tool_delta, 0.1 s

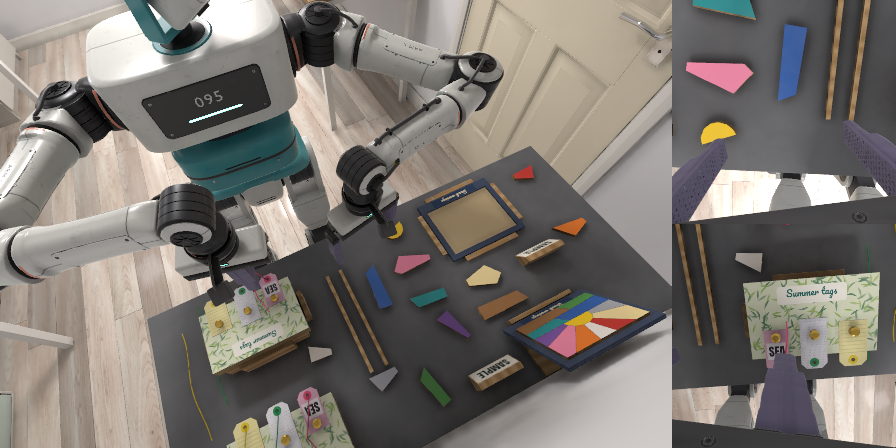R -210 594 202, -1 100 1, -98 0 -21, 0. L 1 689 324, 0 100 0, -81 0 -59, 128. Base. Camera 1598, -8 88 47, 100 9 0

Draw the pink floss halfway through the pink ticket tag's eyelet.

R501499513501500500500 L500500500 B500500500
